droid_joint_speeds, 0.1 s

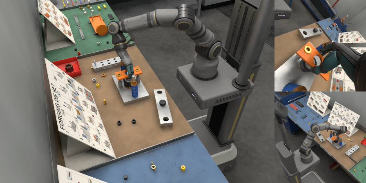R joints -17 35 -48 85 56 94 -129, 476 -30 107, 1 -1 -100, -3 100 -1, 50, tips 13 7 105, 20 70 106, 5 70 105. Torso joints 521. Base. Camera 692 847 825, -20 -70 -69, -94 33 -5

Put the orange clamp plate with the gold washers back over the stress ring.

[0.00, 0.03, 0.02, 0.01, 0.02, -0.04, -0.01, 0.56, 0.000, 0.000, 0.000, 0.000, 0.000, 0.000, 0.000, 0.000, 0.000, 0.000, 0.000, 0.000, 0.00]
